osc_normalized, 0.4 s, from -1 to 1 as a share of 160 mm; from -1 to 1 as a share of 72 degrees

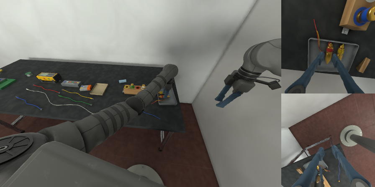R 519 -281 244, 0 0 -100, -100 8 0, 28. L 682 -9 51, 12 -4 -99, 96 27 10, 29. Camera 97 24 628, 66 21 -72, 30 -95 0

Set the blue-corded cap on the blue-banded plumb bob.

[0.000, 0.000, 0.001, 0.002, 0.000, 0.404, 0.54, -0.293, 0.304, 0.111, -0.388, 0.016, 0.017, 0.54]
